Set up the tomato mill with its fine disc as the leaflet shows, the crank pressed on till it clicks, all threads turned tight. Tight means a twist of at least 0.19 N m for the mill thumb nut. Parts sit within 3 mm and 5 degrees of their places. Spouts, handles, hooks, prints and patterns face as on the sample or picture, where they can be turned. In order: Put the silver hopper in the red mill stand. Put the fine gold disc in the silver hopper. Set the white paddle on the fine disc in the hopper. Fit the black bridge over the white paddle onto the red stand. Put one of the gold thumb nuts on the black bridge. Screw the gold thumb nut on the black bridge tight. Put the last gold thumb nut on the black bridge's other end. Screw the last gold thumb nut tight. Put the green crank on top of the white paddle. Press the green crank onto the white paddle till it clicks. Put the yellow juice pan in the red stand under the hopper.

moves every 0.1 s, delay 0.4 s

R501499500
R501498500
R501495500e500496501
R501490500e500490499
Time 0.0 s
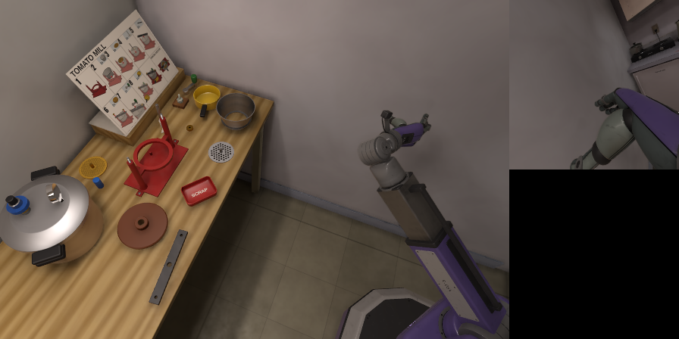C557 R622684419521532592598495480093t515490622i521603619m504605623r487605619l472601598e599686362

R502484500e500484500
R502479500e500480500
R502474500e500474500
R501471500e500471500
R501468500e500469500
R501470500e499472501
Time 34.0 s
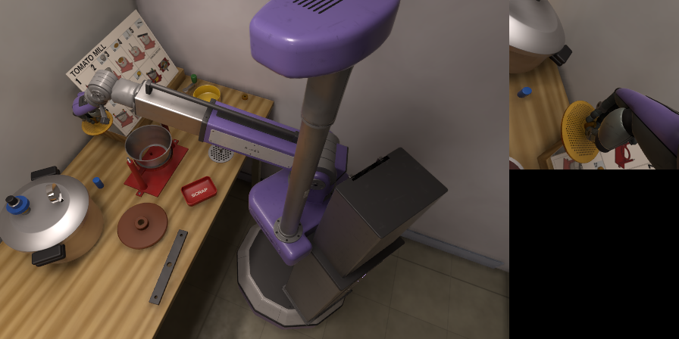C557 R370707435499594534400500495002t515539621i524559622m506554622r492528564l483531556e423664418

B457468500
B455467500
R500500500t503512495i498490497 B458470500
B467476500
B479485500
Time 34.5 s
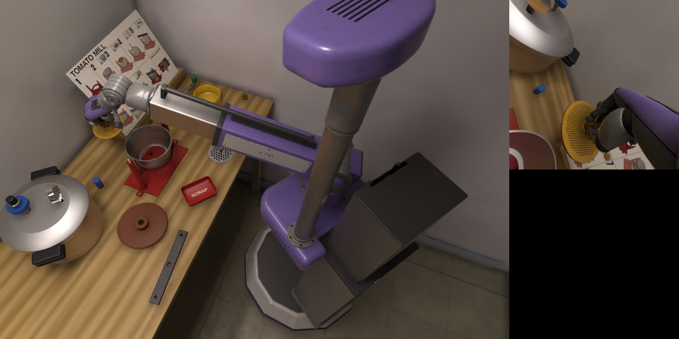C557 R384707430499594534400500495002t515539621i524559622m506554622r492528564l483531556e434664414

hold
hold
hold
hold
hold
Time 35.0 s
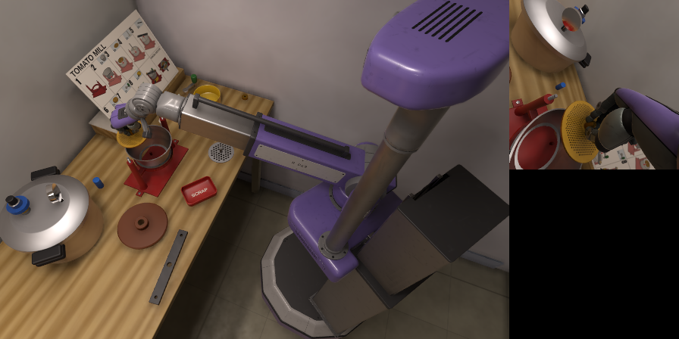C557 R403707422498594534400500495002t515539621i524558622m506554622r492528564l483531556e455664405

hold
hold
R508507504498504502500
R516516508495508503500t502511496i498491497m500497498
R524528512493512505500t502510497i498492498m500497499
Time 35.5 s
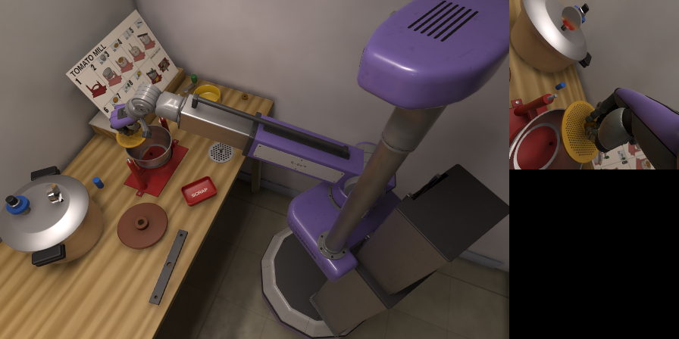C557 R402707423499594534400500495002t515539621i524558622m506554622r492528564l483531556e455664405

R525537513493513506500t502509497m500498499
R519547510495510504500t502508497
R510550505498506502500i498493498
R504544502
R502533500
R502518500t502508497m500499499
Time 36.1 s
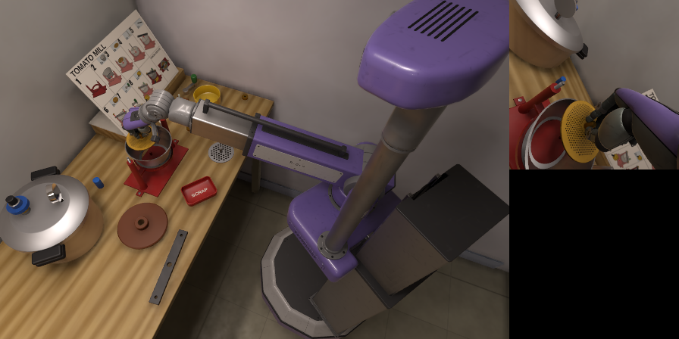C557 R410717426497596527400495508002t515539622i524558622m507554622r492528564l483531556e463674408

R501506500
R501500500
Rm500499500
hold
hold
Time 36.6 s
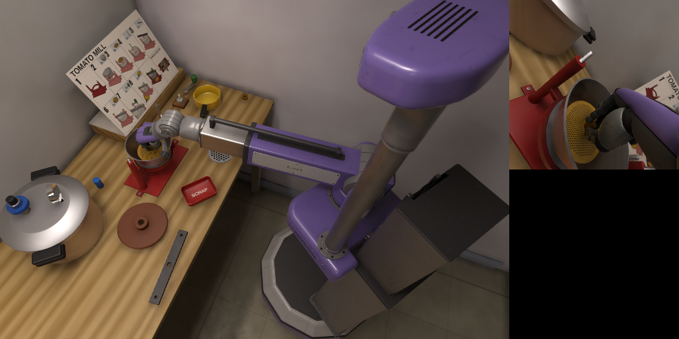C557 R412736427497597526401493514003t515538622i524558622m507554622r492528564l483531556e466690408

R501500500499500500500
R500501500
R499503500498500499500
R499503500498500499500
R499504500498500499500
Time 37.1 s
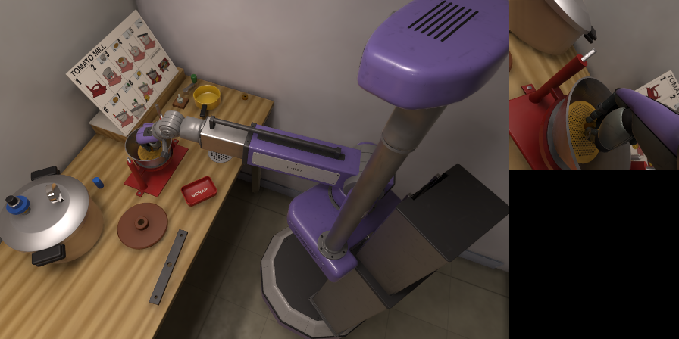C557 R412736427497597526401493514003t515538622i524558622m507554622r492528564l483531556e466690408

R500504500
R501504500
R502504500
R501504500
R501505500
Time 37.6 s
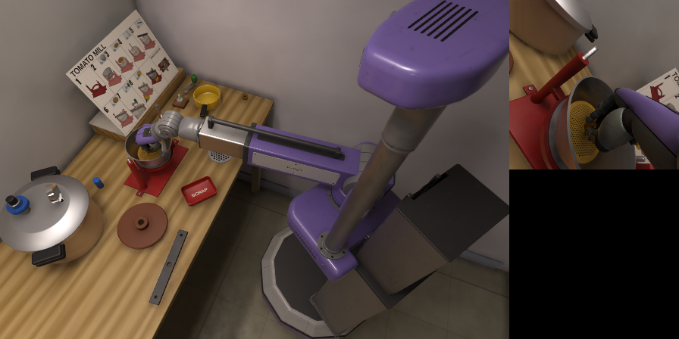C557 R411738427498597523401495514003t515538622i524558622m507554622r492528564l483531556e465691409

R501505500
R501505500
R501504500
R501504500
R501503500
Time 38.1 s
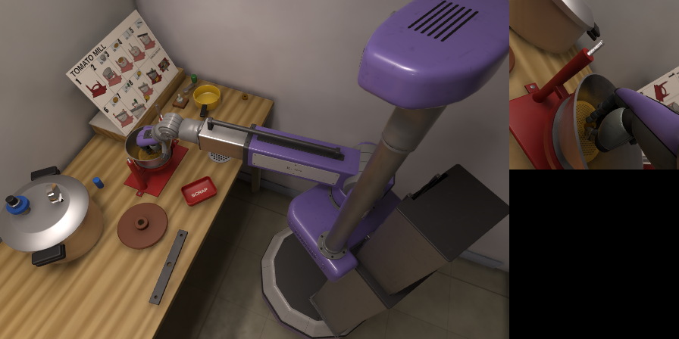C557 R411741427498597523401495514003t515538622i524558622m507554622r492528564l483531556e465693409

hold
R501498500
hold
hold
hold
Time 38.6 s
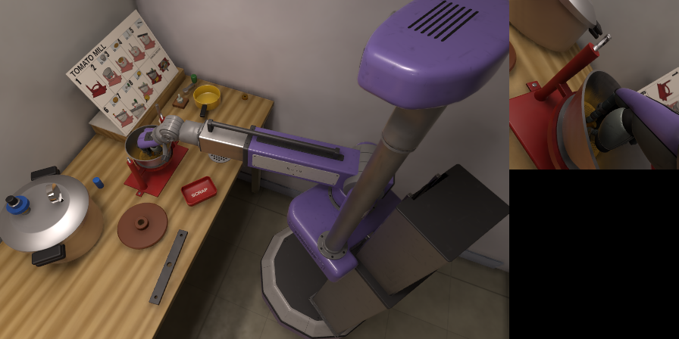C557 R411743427498597523401495514003t515539622i524558622m507554622r492528564l483531556e465695409

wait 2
R501499500t502505499i499496499
Rt500501500i500499500m500499500r500500499
Rt500499500i500501500m500501500r500499500
Rr499500500
Rt500499499i500501500m500502500r500500499
Ri500501500m500502500r500501500
Rt500496500i500504501m500505500
Rt500493500i500508501m500511500r500501505l499501504
Rt500493500i499507500m500510500r499501507l499500505
Rt500495500i499503500r499501504l500500509
Rr499502508l500501507
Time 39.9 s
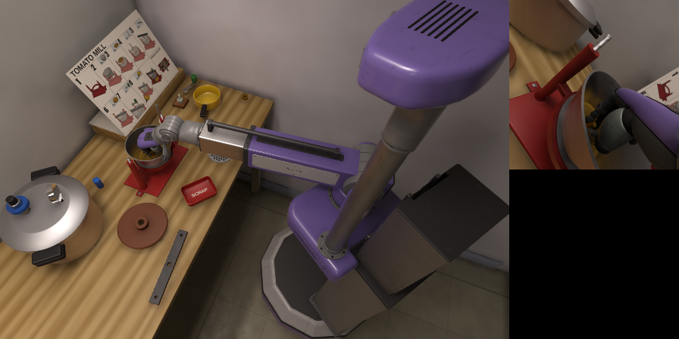C557 R411743427498597523401495514007t515536622i524560622m506556622r492528565l483531556e465695409

hold
R501496500l500502504
R501489500r500501502l500501505
R501477500
R501462499l500500502
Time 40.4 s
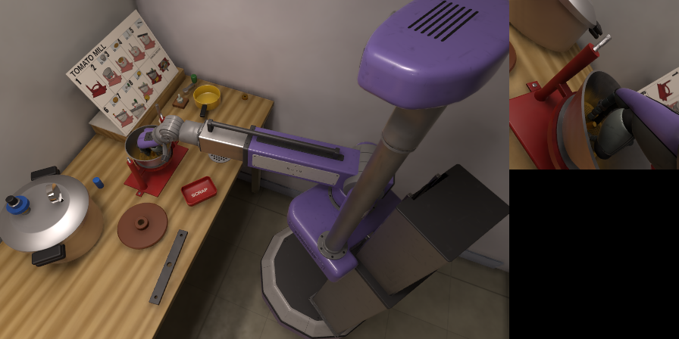C557 R411743427498597523401495514023t515529622i523567623m507567622r491530573l482531564e465695409

R501450499l500500501
R501442499
R502440505498502500500
R502442517494505500500
R503450532490510501500t500498500i500502500m500501500
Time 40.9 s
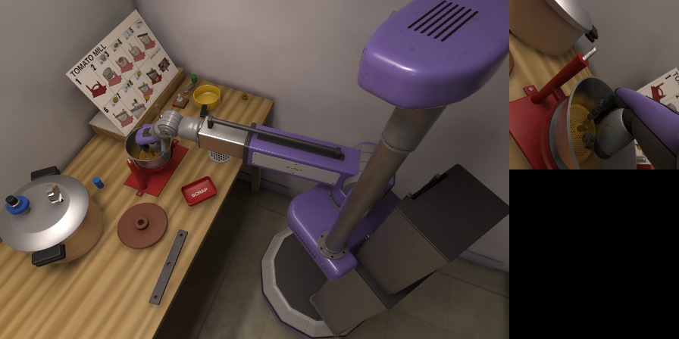C557 R411736427498597523401495514024t515528622i523567623m507567622r491532578l482532570e465689409

R503464542487513502500
R505478548485514503500
R505491550485515504500
R505500550485515504500
R505508549486515505500
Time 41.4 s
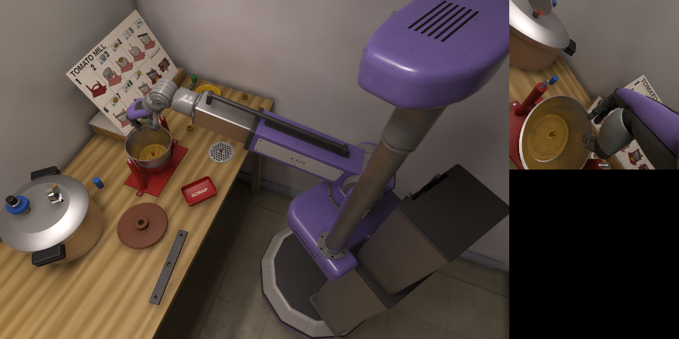C557 R412709432499599516402496520025t515528622i523567623m507568622r491532578l482532570e464666415

R506513550486515506500
R506518550486515507500
R506521549487515508500
R506524548487515508500
R507527547488515508500
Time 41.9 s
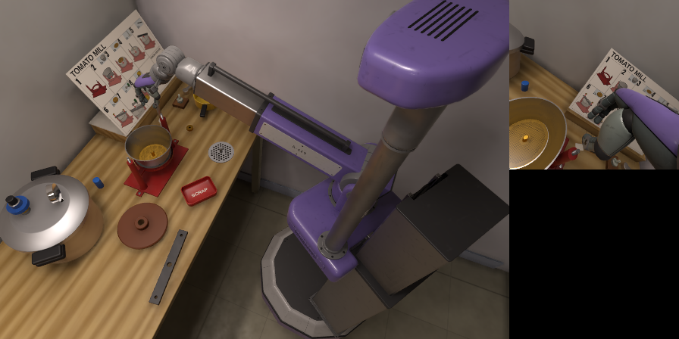C557 R413705454494599492410498544027t515526622i523569623m507568622r491532578l482532570e465662438

R507533546489515509500
R506535539491513508500
R505532526494508506500
R503524514497505503500
R502513505
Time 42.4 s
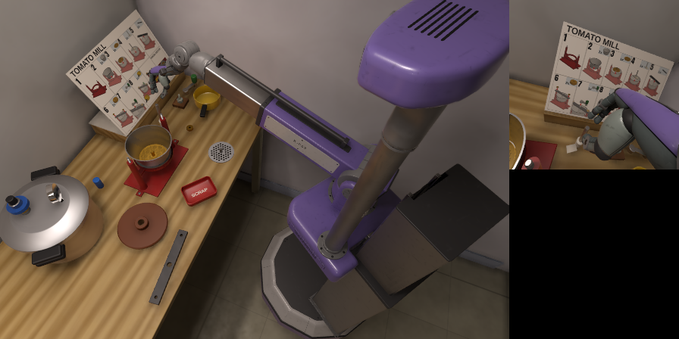C557 R415714475479595475423499563027t515526622i523569623m507568622r491532578l482532570e471674460

R502504502
R502500500
hold
hold
hold
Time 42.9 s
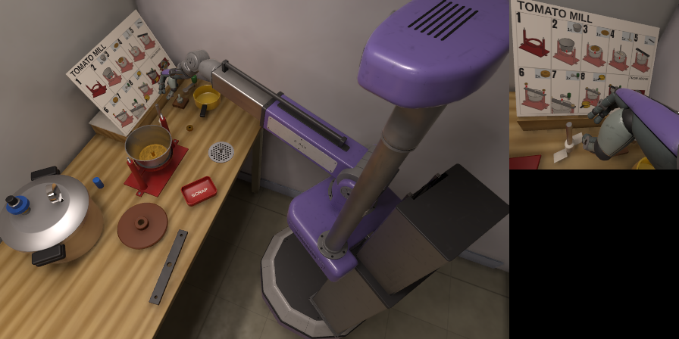C557 R417729489465588469434500575027t515526622i523569623m507568622r491532578l482532570e474688470

hold
R502498499
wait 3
R498508495
R495519490
R490532486
